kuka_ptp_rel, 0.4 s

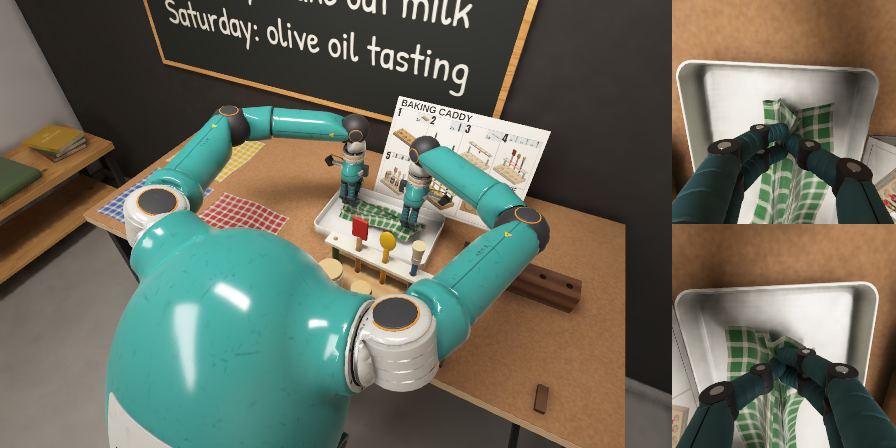R joints 102 46 -73 84 89 -87 -123, 551 -93 65, -1 1 -100, -100 -5 1, 0, tips 0 -7 144, 12 2 145, -12 2 146. L joints 104 45 -77 82 -88 85 62, 557 89 65, -1 0 -100, 100 4 -1, 0, tips 0 10 145, 12 -4 146, -12 -3 146. Torso joints 420. Base. Camera -202 -295 828, 61 35 -71, 50 -87 0

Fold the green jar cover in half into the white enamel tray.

R: PTP_REL {A1 2.27, A2 0.31, A3 -0.43, A4 -0.56, A5 1.73, A6 -1.19, A7 0.12}
L: PTP_REL {A1 1.53, A2 0.48, A3 0.59, A4 0.44, A5 0.86, A6 1.74, A7 -0.21}
